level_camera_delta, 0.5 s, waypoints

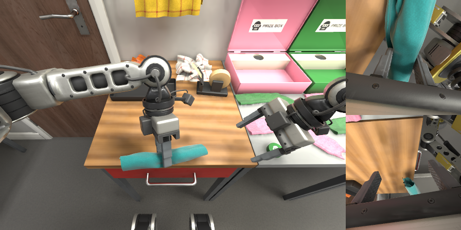R 206 370 201, -53 85 0, 15 9 -98, 90. L -23 369 156, 6 86 -51, 38 -49 -79, 39. Base. Head 0 52. Camera 1249, 0 79 62, 100 0 0

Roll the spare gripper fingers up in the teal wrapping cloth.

R500500500 L500503480485526486490
